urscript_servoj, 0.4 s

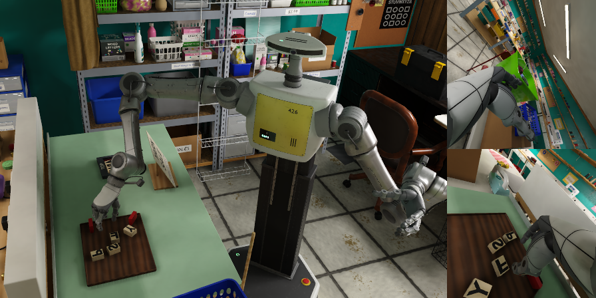R joints 46 84 -83 110 23 -38 87, 600 -466 101, 3 -3 -100, 99 -13 3, 32, tips 13 17 134, 16 84 135, 7 47 80, -11 44 71. L joints -3 36 50 128 -109 60 -88, 485 437 468, 74 -67 12, -67 -70 24, 104, tips 9 10 133, 25 -112 135, 6 -113 135, -11 -113 131. Torso joints 790. Base. Camera 1507 389 1199, -77 -35 -53, -44 90 6
servoj([0.8042, 1.4682, -1.4533, 1.9143, 0.3959, -0.6565, 1.5121]) # right
rq_move(177) # right
set_thumb([0.013, 0.017, 0.134]) # right
set_index([0.016, 0.084, 0.135]) # right
set_middle([0.007, 0.047, 0.080]) # right
set_ring([-0.011, 0.044, 0.071]) # right
servoj([-0.0597, 0.6311, 0.8668, 2.2267, -1.9015, 1.0498, -1.5324]) # left
rq_move(0) # left
set_thumb([0.009, 0.010, 0.133]) # left
set_index([0.025, -0.112, 0.135]) # left
set_middle([0.006, -0.113, 0.135]) # left
set_ring([-0.011, -0.113, 0.131]) # left
set_torso([0.790])
set_base([0.000, 0.000, 0.0000])

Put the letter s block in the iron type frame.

servoj([0.8151, 1.2616, -1.3997, 1.8742, 0.4332, -1.0279, 1.7656]) # right
set_middle([0.006, 0.047, 0.079]) # right
servoj([-0.0608, 0.6303, 0.8683, 2.2276, -1.8994, 1.0493, -1.5334]) # left
set_base([0.000, 0.000, 0.0002])
